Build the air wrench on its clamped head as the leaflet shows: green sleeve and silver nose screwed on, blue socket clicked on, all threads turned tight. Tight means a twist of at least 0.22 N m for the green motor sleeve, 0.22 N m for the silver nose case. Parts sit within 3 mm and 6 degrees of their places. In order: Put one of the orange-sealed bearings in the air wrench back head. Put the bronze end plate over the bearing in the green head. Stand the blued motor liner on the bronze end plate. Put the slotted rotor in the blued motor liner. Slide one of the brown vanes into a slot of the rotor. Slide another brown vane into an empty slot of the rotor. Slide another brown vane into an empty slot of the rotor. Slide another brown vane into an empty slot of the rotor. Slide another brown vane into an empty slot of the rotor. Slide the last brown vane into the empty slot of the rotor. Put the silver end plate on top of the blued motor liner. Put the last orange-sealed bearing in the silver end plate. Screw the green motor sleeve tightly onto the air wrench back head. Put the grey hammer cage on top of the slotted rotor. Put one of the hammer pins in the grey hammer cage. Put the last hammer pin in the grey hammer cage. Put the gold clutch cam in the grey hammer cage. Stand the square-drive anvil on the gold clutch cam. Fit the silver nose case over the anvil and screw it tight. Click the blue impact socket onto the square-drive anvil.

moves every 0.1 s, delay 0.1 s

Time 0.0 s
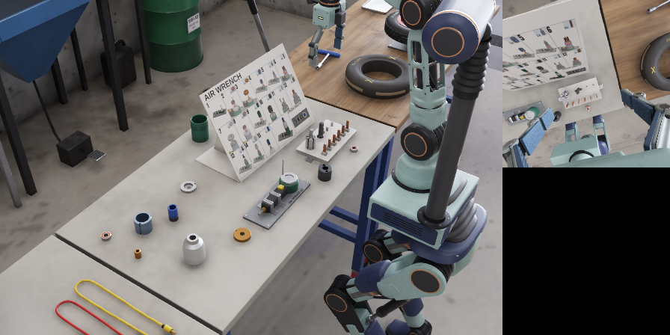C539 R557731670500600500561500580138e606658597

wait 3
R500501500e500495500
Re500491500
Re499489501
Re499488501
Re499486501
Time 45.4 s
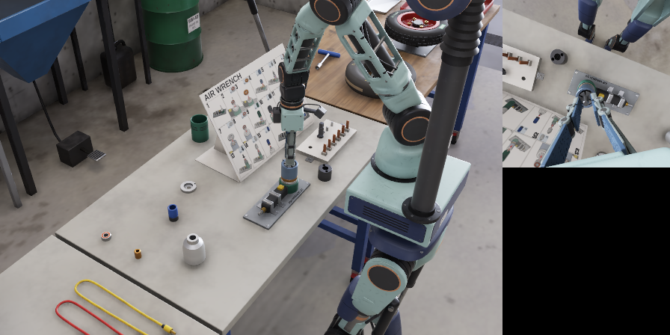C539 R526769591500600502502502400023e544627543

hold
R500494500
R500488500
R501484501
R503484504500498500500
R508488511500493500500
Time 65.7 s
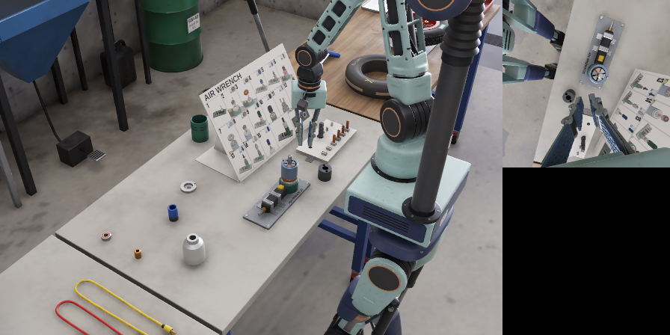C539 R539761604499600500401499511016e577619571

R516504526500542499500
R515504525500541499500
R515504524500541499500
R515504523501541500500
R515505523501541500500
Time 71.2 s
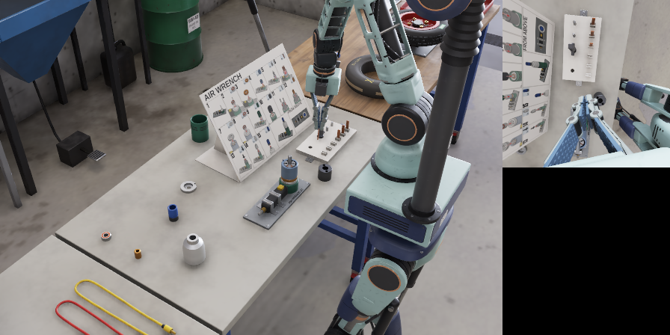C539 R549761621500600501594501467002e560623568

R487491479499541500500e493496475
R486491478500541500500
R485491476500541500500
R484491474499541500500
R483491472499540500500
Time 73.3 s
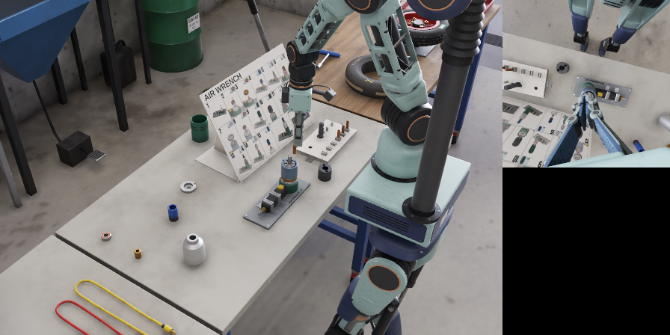C539 R531755591500600500489500401002e559619539

R499523500
R500519500500500501500
R501513500
R501513500
R500517500
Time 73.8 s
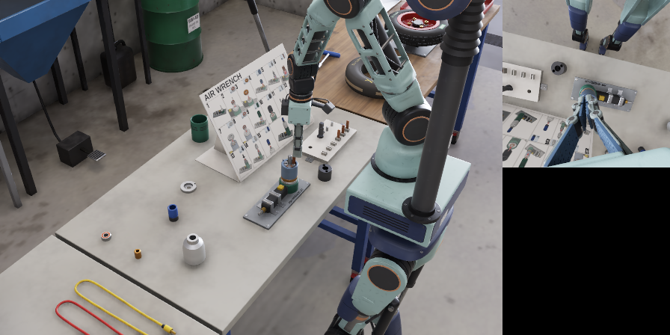C539 R531764591499600500489500401002e550623542

R499517500
R500514500
R500507500
R500502500
R500500500
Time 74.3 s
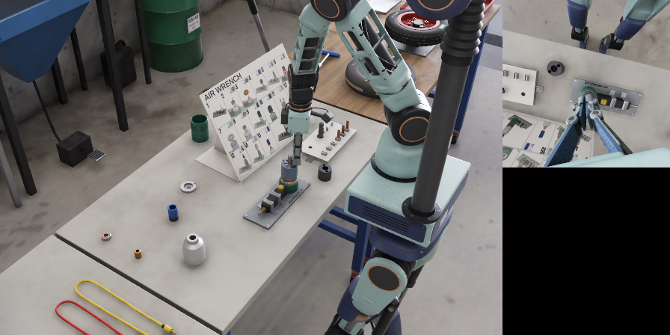C539 R531771591499600500489500401002e544627546

hold
R500500500500500500510
hold
hold
hold
hold
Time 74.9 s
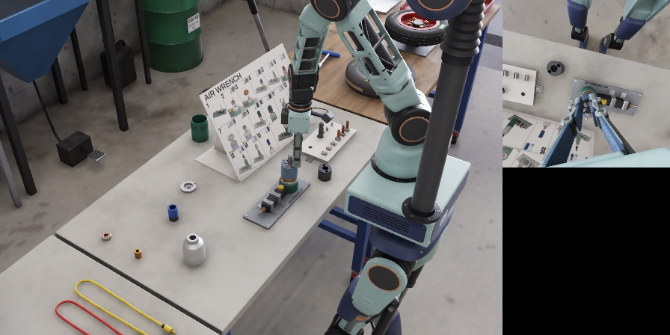C539 R531771591499600500489500401016e544627547

hold
R500494500
R500487500
R501481500
R501479501
R505483508500498500500
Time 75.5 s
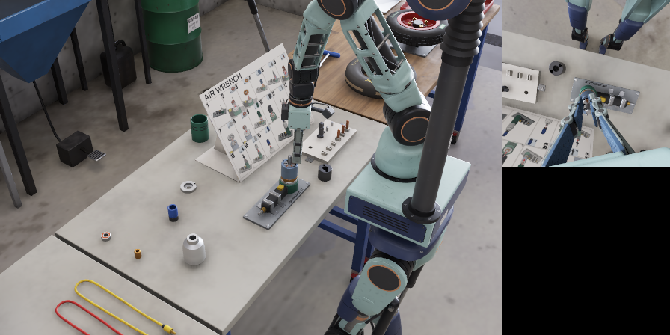C539 R531766591499600500489500401016e548624544

R509489516500494500500
R516495527500484499500
R521498534500473499500
R522501536500465500500
R520502534500460500500
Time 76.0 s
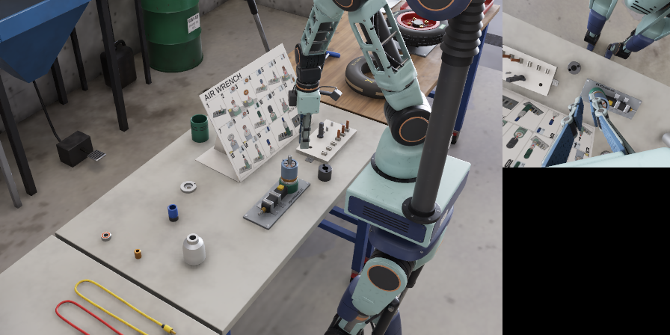C539 R538761602500600500512500401016e553622550

R519503531501458500500
R517503527501458500500
R516503526501457500500
R515504525501456500500
R515504524500457500500
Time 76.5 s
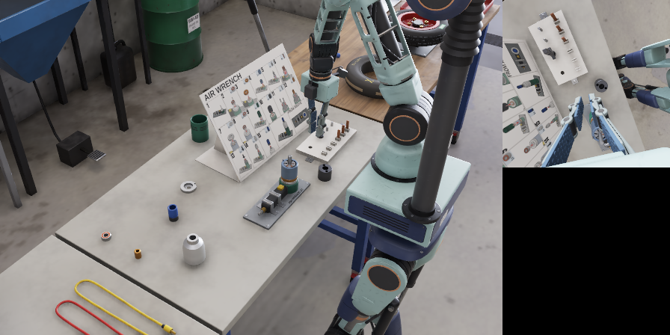C539 R547762617500600500573500431016e557623565

R515504525500457500500
R516505525501458500500
R516506525501458500500
R516506526501457500500e510507523
R517508527500457500500
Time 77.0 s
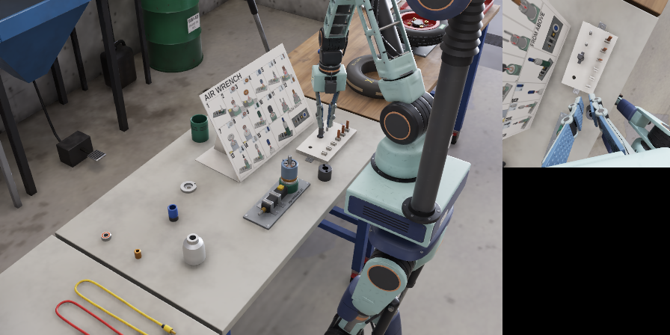C539 R556765632500600500599500513016e563625578

R518510530500458500500
R520513532501461500500
R519518530501469500500
R516522525501478500500
R509520516501487500500
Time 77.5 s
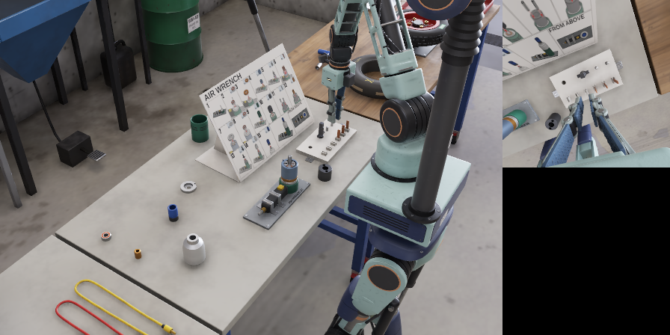C539 R566772647500600500566500575016e570632594

R504515507501494500500
R501507501
R500502500
hold
hold
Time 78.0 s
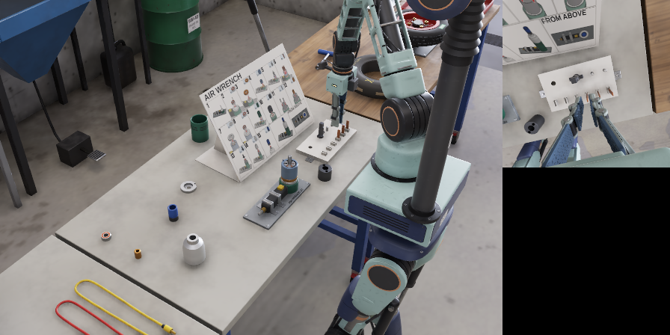C539 R569778652500600501556500583016e572637600

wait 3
R501504500
R501508500
R500513500
R500515500
R500512500
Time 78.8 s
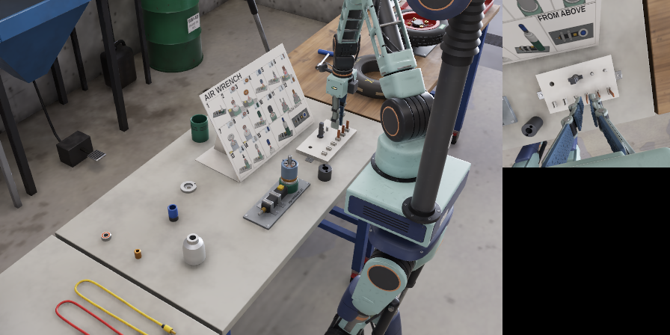C539 R569782652500600501556499583016e571639602

R501508500
hold
R500501501
hold
R500500500
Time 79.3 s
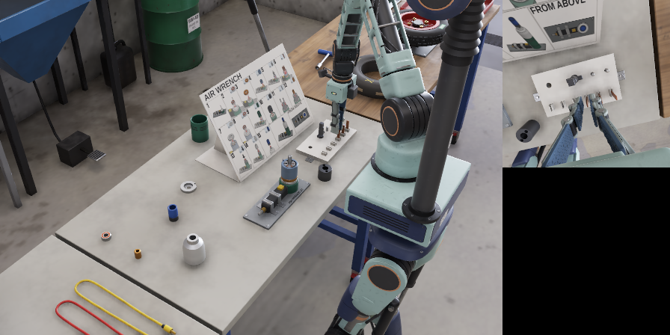C539 R569785652500600501556499583016e571641605

R500500500500500500484
R500500500
hold
hold
hold
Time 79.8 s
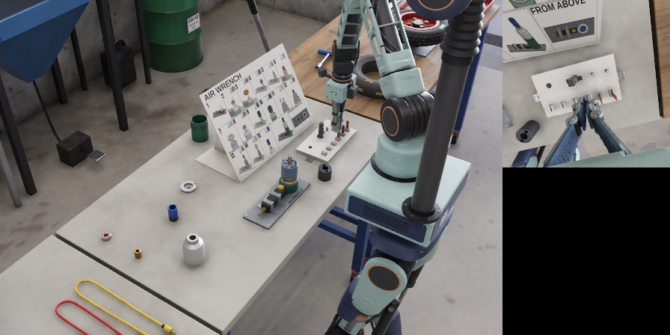C539 R569785652500600501556499583002e571641605

hold
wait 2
R500495500
R500491500
R500487499
R499484498500501500500
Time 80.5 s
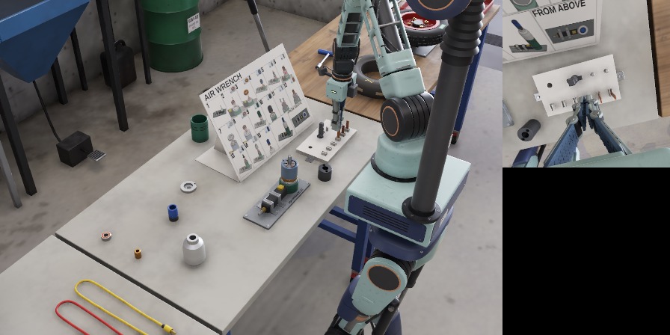C539 R569784652500600501556499583002e571640604

R495478493500504500500
R489473484499508500500
R481471474499518500500
R475473465499527500500
R472476461500535499500
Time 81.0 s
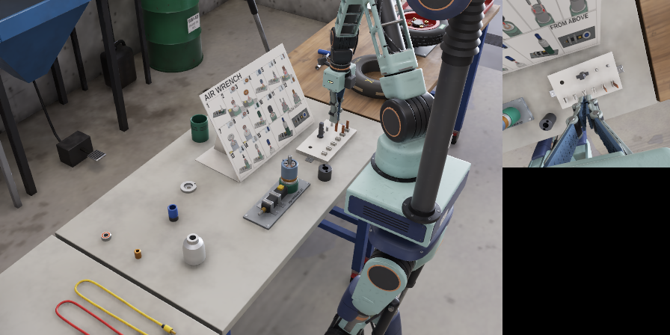C539 R564771645500600501568500574002e570631592

R472479460499540499500
R472482462499542500500
R473484462499543500500
R473485462499542500500
R472485460499542500500
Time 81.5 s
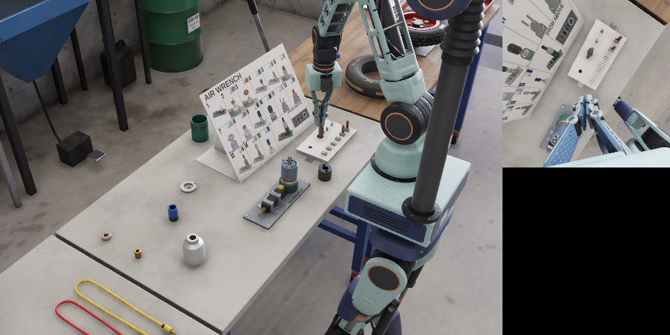C539 R549760624500600501600500509002e563622570

R470486458499539500500
R470487458500534500500
R473490462500525500500
R478494468499515500500
R485500479499508501500
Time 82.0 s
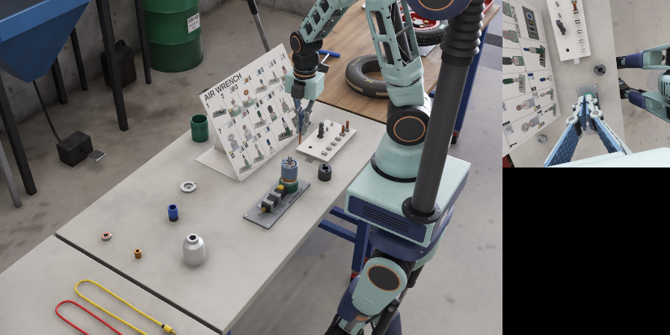C539 R534753602501600501585500447002e565617552

R491503488
R496503495
hold
hold
hold
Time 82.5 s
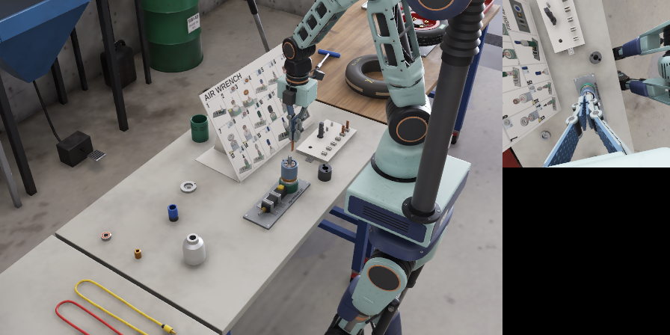C539 R529753596500600500581500441002e565617550

hold
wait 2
R500506500500501500500
R499513499e485506501
R499520499500501500500
R500523500
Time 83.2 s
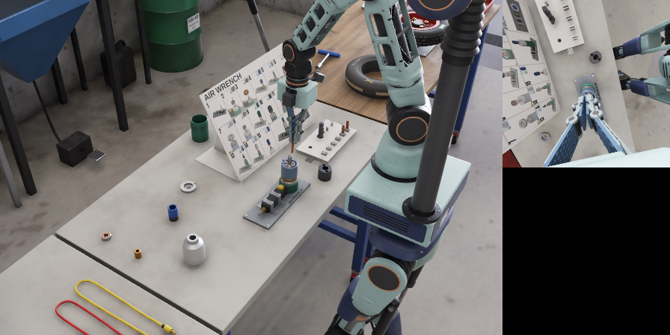C539 R529756596500600500581500441002e562618550

R501519501
R500513500
R500513499
R500517500
R500517500
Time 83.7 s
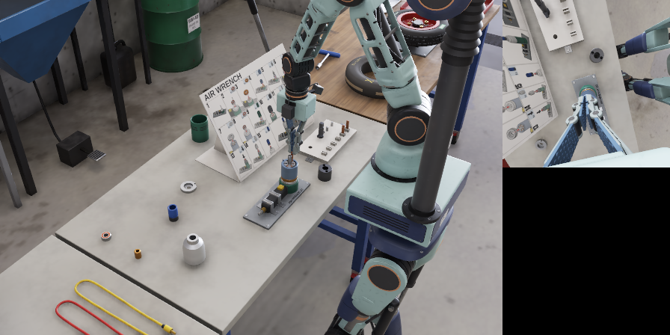C539 R529765596500600500580500440002e553622554

R500514500
R501508500
hold
hold
R500500500500500500510
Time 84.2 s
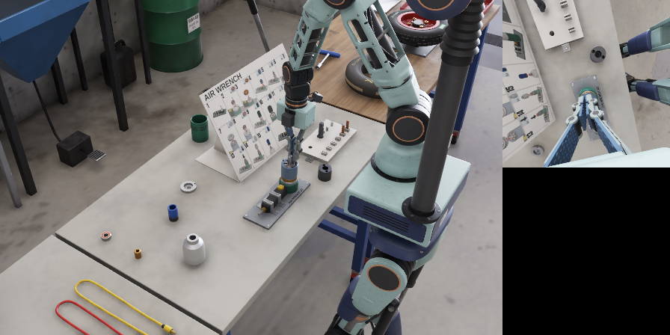C539 R529772596500600500580500440002e549625557

hold
hold
hold
hold
hold
R500494500
